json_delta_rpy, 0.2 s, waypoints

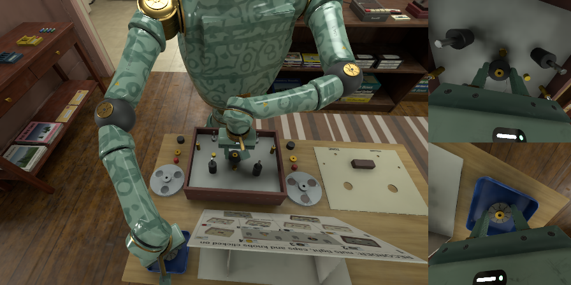R 575 -372 19, 0 -1 -100, 30 -95 1, 47. L 358 -100 95, 0 0 -100, -34 -94 0, 45. Base. Camera 702 -253 671, -58 14 -80, 26 96 -3

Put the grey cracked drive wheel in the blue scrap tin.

{"right": {"position": {"x": 0.4, "y": -0.1, "z": -3.9}, "rotation": {"roll": -0.1, "pitch": -0.1, "yaw": 0.0}, "grip": 0.28}, "left": {"position": {"x": 0.5, "y": -0.2, "z": -4.2}, "rotation": {"roll": -0.1, "pitch": -0.1, "yaw": 0.0}, "grip": 0.28}, "base": {"forward": 0.1, "left": 0.2, "turn_left": 0.0}}
